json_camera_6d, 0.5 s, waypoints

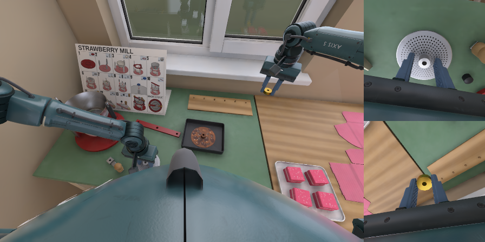R 336 -120 619, 1 61 79, -87 -39 31, 27. L -145 166 631, 0 61 79, -97 -18 13, 39. Base. Head 1 53. Camera 621, 0 -61 -79
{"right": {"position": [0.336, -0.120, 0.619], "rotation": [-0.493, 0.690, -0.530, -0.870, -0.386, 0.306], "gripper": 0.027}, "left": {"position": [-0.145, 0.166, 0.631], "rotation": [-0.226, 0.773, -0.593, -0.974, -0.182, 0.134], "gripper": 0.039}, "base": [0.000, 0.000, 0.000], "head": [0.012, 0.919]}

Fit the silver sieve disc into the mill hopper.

{"right": {"position": [0.336, -0.121, 0.619], "rotation": [-0.493, 0.690, -0.530, -0.870, -0.386, 0.306], "gripper": 0.021}, "left": {"position": [-0.145, 0.166, 0.631], "rotation": [-0.226, 0.773, -0.593, -0.974, -0.182, 0.134], "gripper": 0.023}, "base": [0.000, 0.000, 0.000], "head": [0.012, 0.917]}
